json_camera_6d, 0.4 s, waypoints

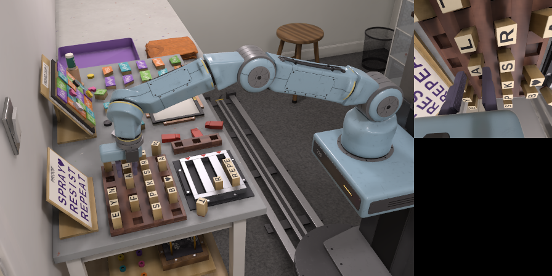R -199 87 1169, -2 82 57, 96 -14 24, 28. Base. Camera 794, -3 -81 -58
{"arm": {"position": [-0.199, 0.087, 1.169], "rotation": [-0.276, -0.549, 0.789, 0.961, -0.142, 0.238], "gripper": 0.028}, "base": [0.000, 0.000, 0.000]}

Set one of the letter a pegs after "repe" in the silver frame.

{"arm": {"position": [-0.199, 0.102, 1.179], "rotation": [-0.267, -0.550, 0.791, 0.963, -0.137, 0.230], "gripper": 0.028}, "base": [0.000, 0.000, 0.000]}
